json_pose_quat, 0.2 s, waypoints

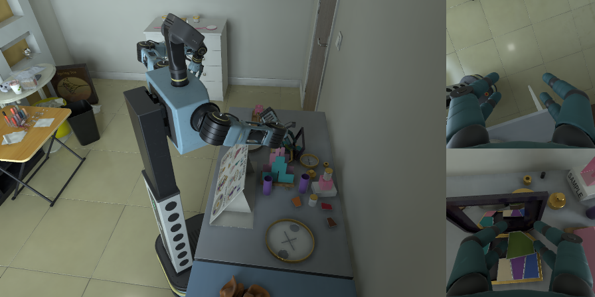R 575 -92 874, 44 -39 -80, -66 -75 0, 40, tips 19 -28 131, 19 28 131, -19 29 131, -19 -29 131. L 340 579 1023, -18 27 -94, 84 54 -1, 67, tips 19 42 131, 19 -42 131, -19 -41 131, -19 42 131. Base. Camera -294 -975 1926, 35 66 -66, 87 -49 -3
{"right": {"position": [0.575, -0.092, 0.874], "rotation": [0.111, 0.888, -0.336, 0.292], "gripper": 0.040, "thumb": [0.019, -0.028, 0.131], "index": [0.019, 0.028, 0.131], "middle": [-0.019, 0.029, 0.131], "ring": [-0.019, -0.029, 0.131]}, "left": {"position": [0.340, 0.579, 1.023], "rotation": [0.147, -0.474, -0.865, -0.077], "gripper": 0.067, "thumb": [0.019, 0.042, 0.131], "index": [0.019, -0.042, 0.131], "middle": [-0.019, -0.041, 0.131], "ring": [-0.019, 0.042, 0.131]}, "base": [0.000, 0.000, 0.000]}

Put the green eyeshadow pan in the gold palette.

{"right": {"position": [0.565, -0.098, 0.840], "rotation": [0.112, 0.884, -0.350, 0.288], "index": [0.019, 0.029, 0.131], "middle": [-0.019, 0.021, 0.130], "ring": [-0.019, -0.020, 0.130]}, "left": {"position": [0.340, 0.579, 1.022], "middle": [-0.019, -0.042, 0.131], "ring": [-0.019, 0.041, 0.131]}}
